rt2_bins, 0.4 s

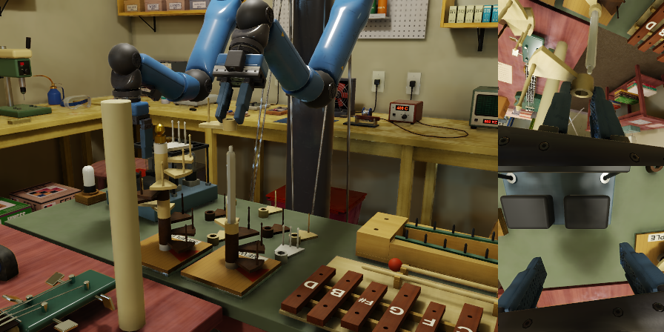R 610 -188 185, 0 0 -100, 0 100 0, 94. L 712 166 317, 58 8 -81, -14 99 0, 27. Camera 1472 629 461, -84 -47 -26, -49 87 0

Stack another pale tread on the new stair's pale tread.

0 128 128 128 128 128 128 0 143 137 120 128 128 158 205
